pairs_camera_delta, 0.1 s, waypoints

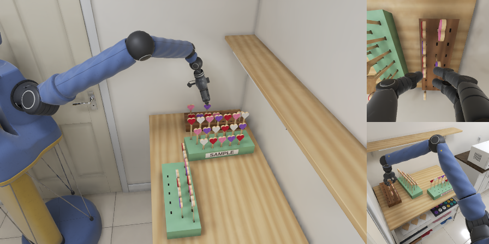R 146 -137 1652, 28 76 59, -4 -60 80, 22, tips 0 -23 176, 15 22 178, -15 21 178. Base. Camera 1119, 0 -79 -61

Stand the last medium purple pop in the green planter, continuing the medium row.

position x=+5 y=-4 z=+16 rotation rx=+0.2 ry=-0.9 rz=-0.7 grip=-1 thumb thumb_x=+0 thumb_y=+0 thumb_z=+0 index index_x=+0 index_y=+0 index_z=+0 middle middle_x=+0 middle_y=+0 middle_z=+1 | base forward=+0 left=+0 turn_left=+0.0
